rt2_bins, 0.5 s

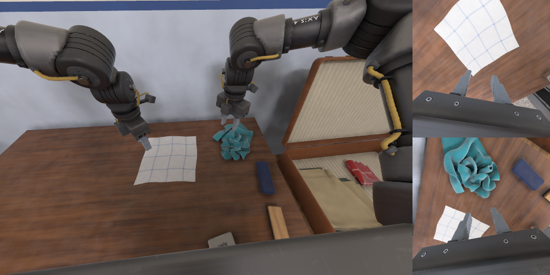R 517 -137 332, 0 0 -100, -78 -63 0, 44. L 457 182 332, 0 0 -100, -78 -63 0, 45. Base. Head -6 49. Camera 128 -7 711, 66 -7 -75, -10 -100 0

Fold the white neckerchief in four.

0 125 196 98 128 129 61 153 160 161 98 127 127 61 152 128 128 128 128 128
